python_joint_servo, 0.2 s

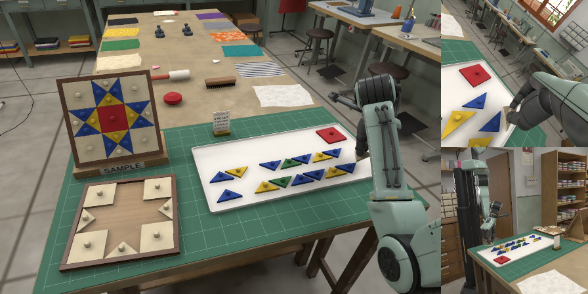R joints 44 10 120 -32 -105 42, 358 -401 80, 0 0 -100, -20 -98 0, 1, tips 19 40 148, 22 68 150, 8 53 79, -13 49 71. Torso joints 653. Base. Camera 245 339 583, 53 -57 -63, -73 -69 0
arm.servo_j([0.771, 0.178, 2.087, -0.556, -1.836, 0.735])
arm.gripper.move(0.001)
arm.move_thumb(0.019, 0.040, 0.148)
arm.move_index(0.022, 0.068, 0.150)
arm.move_middle(0.008, 0.053, 0.079)
arm.move_ring(-0.013, 0.049, 0.071)
torso.move(0.653)
base.move(0.000, 0.000, 0.000)

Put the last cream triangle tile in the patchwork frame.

arm.servo_j([0.709, 0.152, 2.143, -0.516, -1.827, 0.658])
arm.gripper.move(0.000)
arm.move_thumb(0.020, 0.050, 0.146)
arm.move_index(0.024, 0.058, 0.147)
arm.move_middle(0.008, 0.053, 0.077)
arm.move_ring(-0.013, 0.050, 0.069)
